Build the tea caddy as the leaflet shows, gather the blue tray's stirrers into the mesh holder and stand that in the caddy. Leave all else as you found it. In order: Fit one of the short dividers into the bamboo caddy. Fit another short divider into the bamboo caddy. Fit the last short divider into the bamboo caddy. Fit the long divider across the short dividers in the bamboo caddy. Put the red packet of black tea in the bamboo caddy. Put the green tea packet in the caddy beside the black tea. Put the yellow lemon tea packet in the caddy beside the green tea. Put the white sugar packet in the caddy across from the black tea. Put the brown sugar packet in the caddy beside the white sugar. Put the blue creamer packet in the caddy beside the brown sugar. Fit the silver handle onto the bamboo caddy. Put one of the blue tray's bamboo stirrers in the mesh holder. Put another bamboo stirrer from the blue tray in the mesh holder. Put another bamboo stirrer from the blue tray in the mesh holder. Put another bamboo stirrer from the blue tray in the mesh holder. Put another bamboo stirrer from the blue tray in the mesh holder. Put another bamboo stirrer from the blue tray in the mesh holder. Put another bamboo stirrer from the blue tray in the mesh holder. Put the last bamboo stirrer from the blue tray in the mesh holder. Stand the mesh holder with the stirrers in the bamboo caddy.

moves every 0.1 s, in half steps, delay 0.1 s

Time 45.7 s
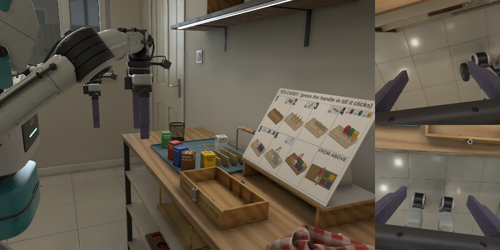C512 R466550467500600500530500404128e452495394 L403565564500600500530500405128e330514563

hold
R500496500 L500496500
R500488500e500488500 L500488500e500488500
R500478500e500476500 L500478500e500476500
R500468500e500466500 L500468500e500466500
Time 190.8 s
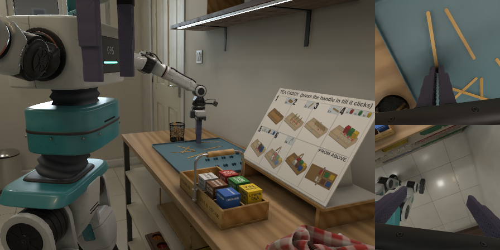C512 R471504365500600500488500401128e416471327 L517599618500600500516500401006e454499595

L492448503499520513500
L488456503499528517500
L483458504500532519500
L481460508500532519500
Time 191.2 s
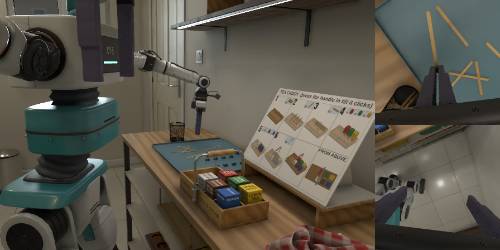C512 R471504365500600500488500401128e416471327 L515588618490599500499500400006e454497595

L479460512500530519500
L477462513503530519500
L476462514505530518500
L474462515505532518500
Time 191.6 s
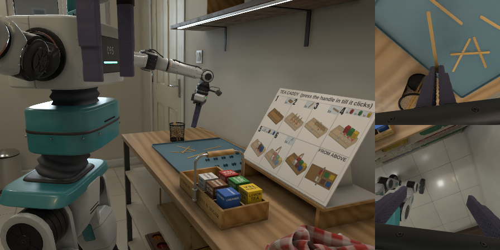C512 R471504365500600500488500401128e416471327 L510579621476597506475500403006e456496595

L473464518508532519500
L474466522509530518500
L474466522509530518500
L473466525509530518500
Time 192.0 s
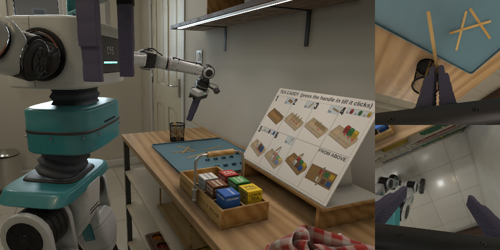C512 R471504365500600500488500401128e416471327 L504571625466592519453501412006e455495595

L474468527510530515500
L475468528510530515500
L477468530513530516500
L478468529514532514500
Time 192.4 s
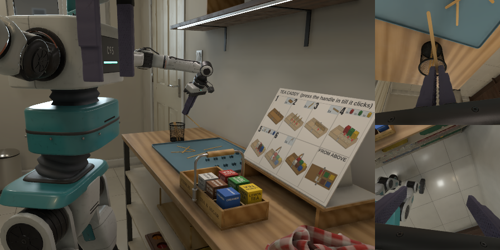C512 R471504365500600500488500401128e416471327 L498563631462586534433500426006e451495596

L479470530513532513500
L479470533513530513500
L480472535515530512500
L483472535515530509500e457506507
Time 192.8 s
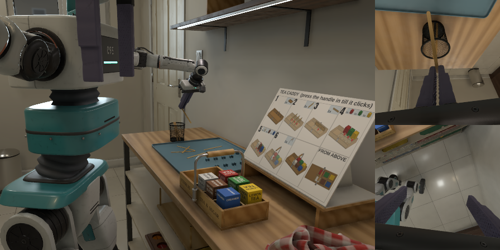C512 R471504365500600500488500401128e416471327 L493556639465576555415500447006e442495598

Re503502501 L484472537517530508500e453512505
L485474539517530508500
L489478541517532508500
L489480541519532507500
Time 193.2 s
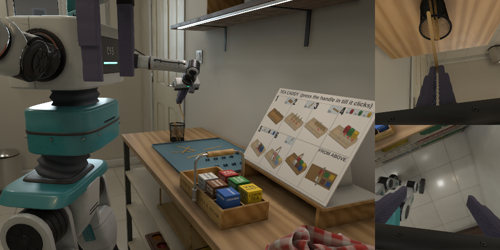C512 R471504365500600500488500401128e417471327 L490550647474568569406500465006e434496599

L492482542519530504500
L494488545518530502500
L498506540518532502500e450508493
L502526528517530501500
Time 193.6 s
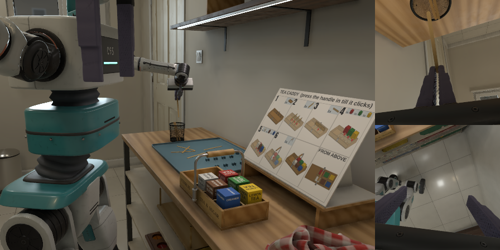C512 R471504365500600500488500401128e417471327 L488547656491556582401500489006e422497598

L503556508512520499500
L501582490
L502592482500502500500
L501588483
